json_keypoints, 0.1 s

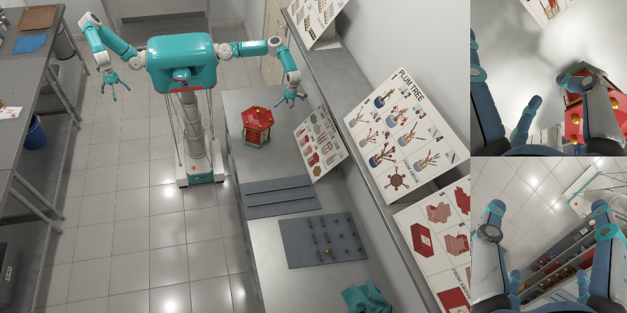R 292 -385 1284, 0 0 -100, 0 100 0, 126, tips 0 -73 123, 72 0 123, 0 72 123, -72 0 123. L 391 623 1115, -1 1 -100, 99 17 0, 31, tips 0 22 123, 96 0 108, 0 -22 123, -96 0 109. Base. Camera 1694 70 2451, -58 10 -81, 16 99 0
{"right": {"points": [292.1, -384.7, 1403.9, 292.1, -457.7, 1283.9, 292.0, -311.6, 1283.9], "thumb": [0.0, -72.6, 123.2], "index": [72.4, 0.0, 123.3], "middle": [0.0, 72.4, 123.3], "ring": [-72.4, 0.0, 123.3]}, "left": {"points": [391.6, 622.4, 1235.2, 416.1, 627.4, 1115.1, 365.8, 619.0, 1115.3], "thumb": [0.0, 22.2, 123.1], "index": [96.3, 0.0, 108.1], "middle": [0.0, -22.1, 123.1], "ring": [-96.1, 0.0, 108.7]}, "base": [0.0, 0.0, 0.000]}

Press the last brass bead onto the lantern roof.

{"right": {"points": [292.5, -384.7, 1403.7, 292.5, -457.7, 1283.7, 292.4, -311.6, 1283.7]}, "left": {"points": [392.0, 622.4, 1234.9, 416.3, 627.3, 1114.8, 366.3, 619.0, 1115.0], "thumb": [0.0, 22.3, 122.9], "index": [96.2, 0.0, 108.7], "middle": [0.0, -22.4, 123.1], "ring": [-95.7, 0.0, 109.4]}, "base": [26.5, 0.0, 0.000]}
